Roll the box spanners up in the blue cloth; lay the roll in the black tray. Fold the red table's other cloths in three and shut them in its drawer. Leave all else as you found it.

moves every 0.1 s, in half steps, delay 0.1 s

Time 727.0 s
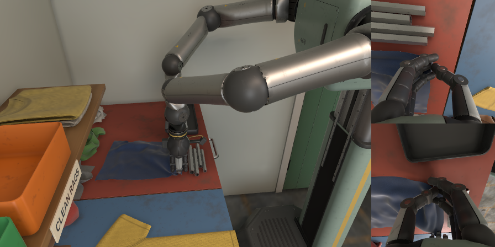C533 R489665485500600500600500504000t500503639i523499643m500511648r477498643e526559539 L494666433500600500504500400000t500504643i523501643m500488647r477500643e535562382

Rm500485494 L503498489
L503498491
R503498501
L503500497
Ri500499500
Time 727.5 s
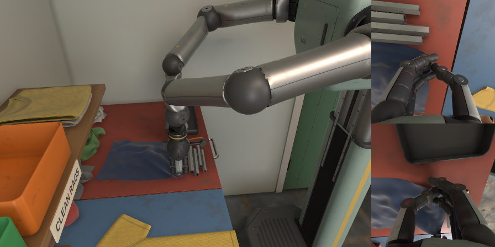C533 R490666485500600500600500504000t500503639i523499643m500511649r477498643e526559540 L494666431500600500504500400000t500504643i523501643m500488647r477500643e536562380

R502496499t500505498 L501498502
R502492499t500498501i500503501m500490496r500503502 L497502509
R503488501t500492504i500506503m500493498r500506504 L495506516
R503486503m500494498r500506503 L493510517
R503486503t500493503i500504502 L491510518
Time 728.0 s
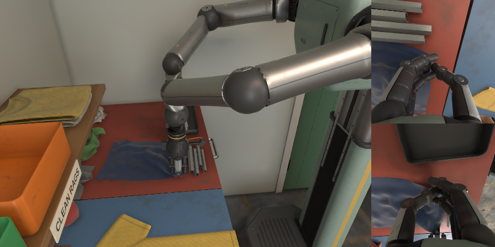C533 R490665486500600500600500504000t500501640i523500644m500511649r477501644e526558540 L493667433500600500504500400000t500504643i523501643m500488647r477500643e535562382

R503488503t500493502i500504500m500497498r500504500 L494508515t500495497i500496501m500510496r500497501
R503488503t500492502i500504500m500499498r500504500 L497504509t500503501i500491503m500505499r500493503
R505490503t500489502i500507501m500504499r500507501 L497500505t500510502i500487503m500499499r500488503
R505490503t500493502i500504501m500502500r500504501 Lt500508503i500491503m500502499r500492503
R504490505t500493501i500506501m500505500r500506501 Lt500511502i500492501m500497499r500492501
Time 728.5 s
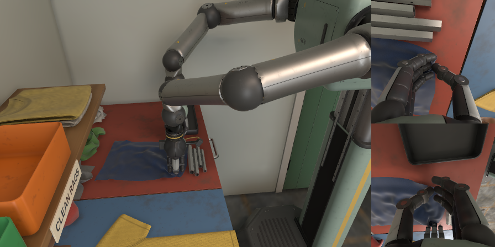C533 R490662487500600500600500504001t500491643i523507646m500510647r477508646e527557542 L491669436500600500504500400000t500507643i523494645m500489647r477494645e535564387

R504492505m500502500r500503500 Lt500504501i500497501m500499500r500497501
R504492505t500495500i500505500m500504499r500505500 Lt500505500i500495500m500495500r500494500
R504490505t500498500i500503500m500502500r500502500 L502496499t500501500i500498500m500498500r500498500
R504490505t500497500i500504500m500503500r500504500 L503492497t500504500i500495500m500495500r500495500
R506492504m500502500 L504488494t500502500i500498500m500498500r500498500
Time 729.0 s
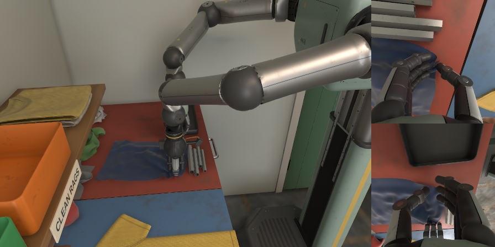C533 R490660488500600500600500504013t500484644i523514647m500515647r477514647e527556544 L491669436500600500504500400012t500516645i523486646m500486646r477486646e535564387

R506490504t500497501i500503500m500503500r500504500 L505482490t500505500i500495500m500495500r500495500
R504490507 L506476485t500502500i500498500m500498500r500498500
R504488511500504500500t500497501i500503500m500503500r500503500 L506470481t500505500i500495500m500496500r500495500
R505488515500506500500t500498500 L508468479t500502500i500498500m500499500r500498500
R506488517500508500500t500496500i500504500m500503500r500503500 L508468474t500505500i500496500m500495500r500495500
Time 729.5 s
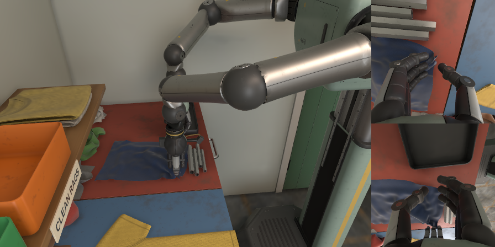C533 R491657491500600500600500503020t500480645i523518647m500518647r477518647e528554548 L492663433499600500504500400022t500520645i523481647m500481646r477481647e535560381

R508488516500508500500t500499500i500501500m500501500r500501500 L508472472i500497500r500497500
R508488518500508500500t500496500i500503500m500504500r500504500 L508476468m500497500
R508490518500508500500r500503500 L506480462
R509490520500510500500 L506484460
R511490520500510500500 L508486460
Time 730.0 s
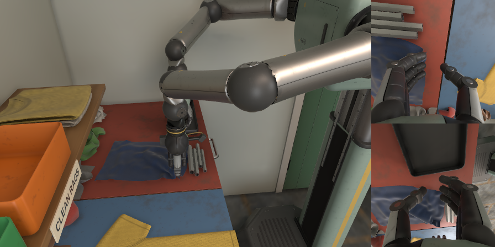C533 R492655495500600500600500496027t500477645i523521647m500522647r477522647e530553552 L493657425499600500504500400029t500524645i523477647m500477647r477477647e537557374

R511492522500510500500 L508486460
R511492522500512500500 L506488462
R511492520500512500500 L505488465
R510494518502510499500 L506488468e506488481
R509496514502508499500 L506490473e507488483
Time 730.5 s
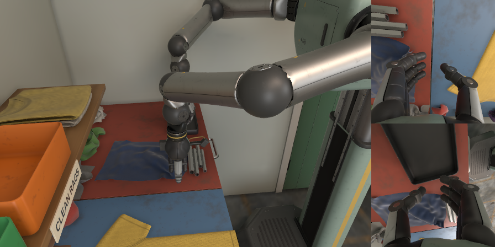C533 R495653501500600500599500484030t500475645i523522647m500523647r477523647e533553559 L494653414499600500504500400030t500525645i523477647m500477647r477477647e540554363

R508496510 L504492482
L504496488
hold
hold
hold
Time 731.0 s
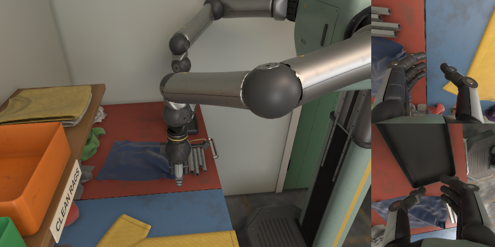C533 R496653503500600500598500482030t500475645i523522647m500523647r477523647e533552560 L495652411500600500504500400030t500525645i523477647m500477647r477477647e541553361

hold
hold
L501498502
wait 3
R510500486
R517502473498498501500t500501500m500499500
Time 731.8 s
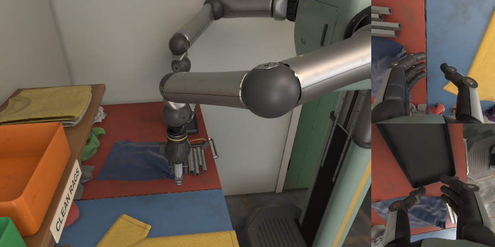C533 R496653503500600500598500482030t500475645i523522647m500523647r477523647e533552560 L495652411500600500504500400030t500525645i523477647m500477647r477477647e541553361

R523502461500494500500
R527504455500494500500i500499500r500499500
R529504448500494500500
R530506444500492500500t500501500m500499500r500498500e482504459
R532504443500492500500r500499500
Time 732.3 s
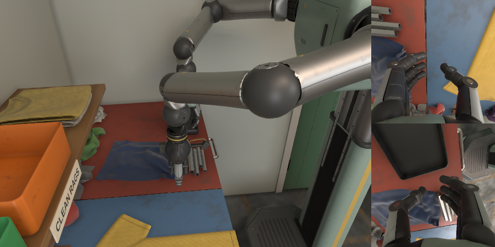C533 R501654493500600500599500486028t500476645i523522647m500522647r477522647e531554554 L495652411500600500504500400030t500525645i523477647m500477647r477477647e541553361

R533506441500492500500i500499500
R533508441498492501500t500501500m500499500r500499500
R532508443498492501500
R532512443500492500500t500501500i500499500m500499500
R530514444500492500500t500502500i500499500m500498500r500498500
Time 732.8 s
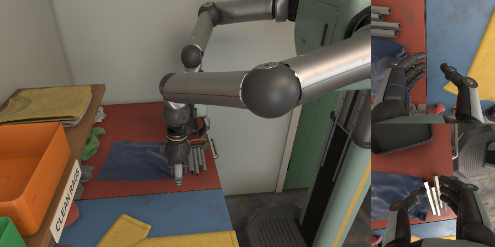C533 R510656477500600499600500494026t500477645i523521647m500521647r477521647e527557543 L495653411500600500504500400030t500525645i523477647m500477647r477477647e541553362

R529516446499492498500t500504499i500497499m500498499r500498499
R529518446499492498500t500502500i500499500m500498500r500498500
R527518449499494498500i500499500r500499500
R525514456500494500500
R522512463500494500500
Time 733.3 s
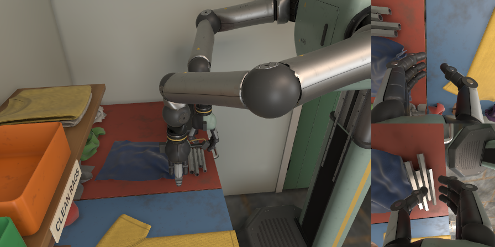C533 R517661462501600500600499501021t500480645i523519647m500519647r477519647e525562529 L495653411500600500504500400030t500525645i523477647m500477647r477477647e541553362

R518510471
R511506484
hold
hold
hold
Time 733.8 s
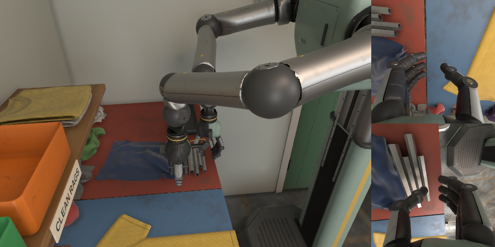C533 R520664455502600500600498503021t500480645i523519647m500519647r477519647e525564523 L495653411500600500504500400030t500525645i523477647m500477647r477477647e541553362

hold
hold
R499498503
hold
hold
hold
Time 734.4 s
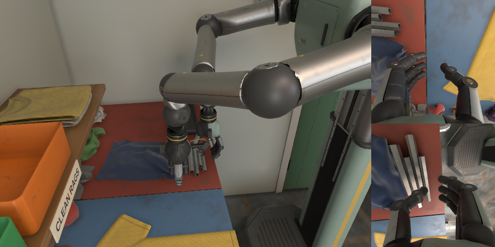C533 R520664455502600500600498503021t500480645i523519647m500519647r477519647e525564523 L495653411500600500504500400030t500525645i523477647m500477647r477477647e541553361

R503502501
R503506503500498500500
R505510503
R505512503
R505512503500498500500
R504510505
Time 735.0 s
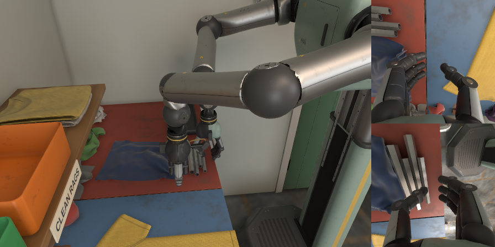C533 R520666456502600500600498504021t500480645i523519647m500519647r477519647e525566523 L495653411500600500504500400030t500525645i523477647m500477647r477477647e541553361

R504510505
R503508503
R503504501
hold
hold
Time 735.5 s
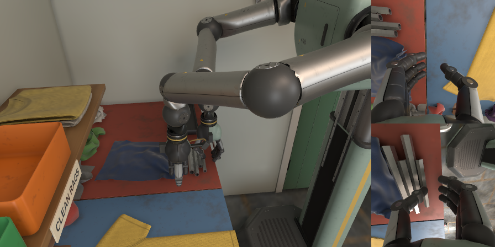C533 R521668456501600500600499505021t500480645i523519647m500519647r477519647e525567523 L495652411500600500504500400030t500525645i523477647m500477647r477477647e541553362

R503500501t500499500
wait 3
R503498503
R507498502
R509500501
R511498501
R511498503
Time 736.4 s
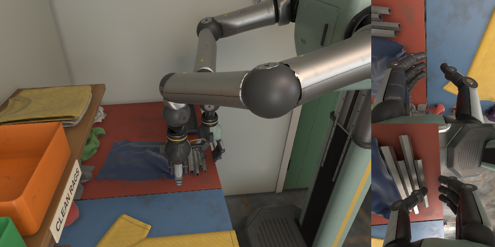C533 R522668457502600500600498505021t500479645i523519647m500519647r477519647e525567524 L495653411500600500504500400030t500525645i523477647m500477647r477477647e541553362

R511500503
R511500503
R511498501
R511498501
R511500501
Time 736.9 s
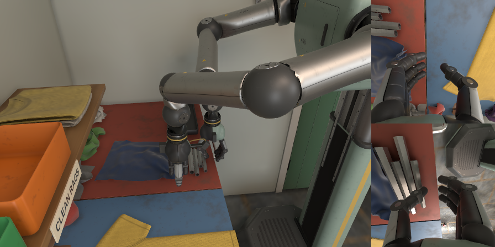C533 R524668457502600500600498505022t500479645i523519647m500519647r477519647e525567524 L495652411500600500504500400030t500525645i523477647m500477647r477477647e541553361

R509500501
hold
hold
hold
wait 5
R501496497
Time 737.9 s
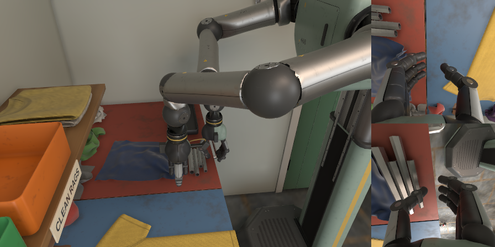C533 R525668457502600500600498505022t500479645i523519647m500519647r477519647e525567524 L495652411500600500504500400030t500525645i523477647m500477647r477477647e541553362

R497492492
R496488487502500499500
R494488483e494480475
R493490479e493476473
R491492478e496482474
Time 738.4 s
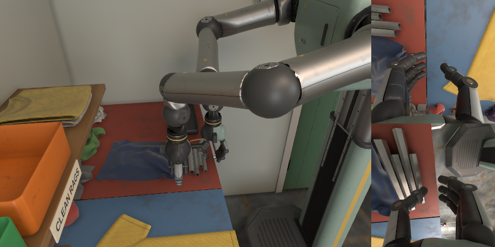C533 R524666454502600501600498505022t500479645i523519647m500519647r477519647e525565521 L495653411500600500504500400030t500525645i523477647m500477647r477477647e541553362

R490496476e499492471
R490498476
R492498475
R492498477
R491502480
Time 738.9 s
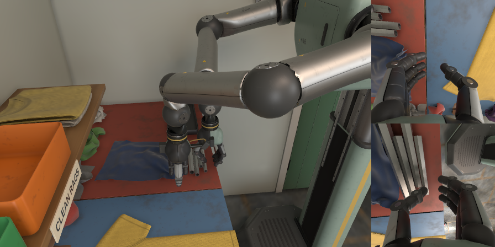C533 R521666447502600501600498505022t500479645i523519647m500519647r477519647e524563513 L495653411500600500504500400030t500525645i523477647m500477647r477477647e541553362

R492506482
R496510489
R498512494
R499512498
R500512500
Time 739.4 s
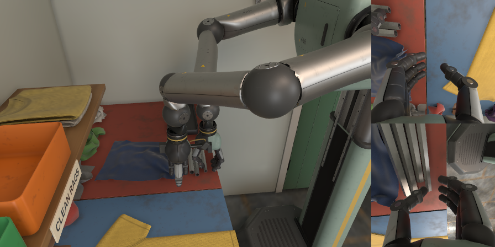C533 R519668443502600501600498505022t500479645i523519647m500519647r477519647e525564508 L495653411500600500504500400030t500525645i523477647m500477647r477477647e541553362

R503508501
hold
hold
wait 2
R503498508t500501500
R500498513
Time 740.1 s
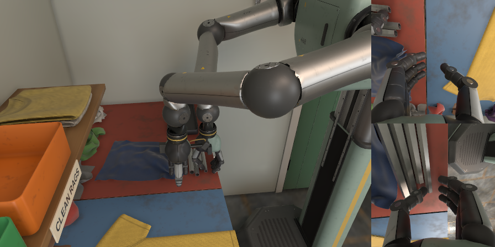C533 R519670443502600501600498505022t500479645i523519647m500519647r477519647e525565508 L495653411500600500504500400030t500525645i523477647m500477647r477477647e541553362

R499498517498500501500
R502498518
R501498521
R499498523t500499500
R501498523
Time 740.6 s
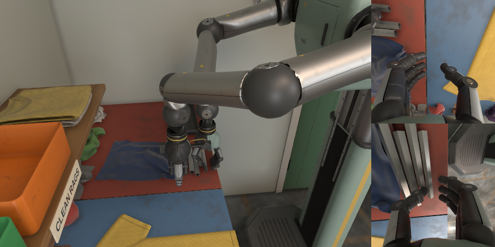C533 R519670448502600500600498505021t500480645i523519647m500519647r477519647e525565514 L495653411500600500504500400030t500525645i523477647m500477647r477477647e541553362

R501498523
R501498523
R500498525
R499498523
R499500523
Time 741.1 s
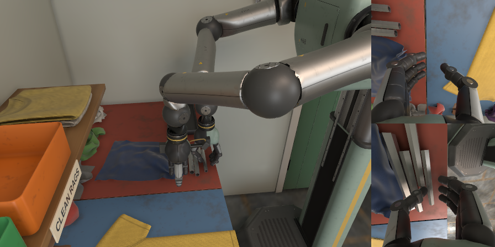C533 R518670453502600500600498505021t500479645i523519647m500519647r477519647e525565518 L495653411500600500504500400030t500525645i523477647m500477647r477477647e541553362

R501500523
R502500520
R503500516
R506502513
R509504508
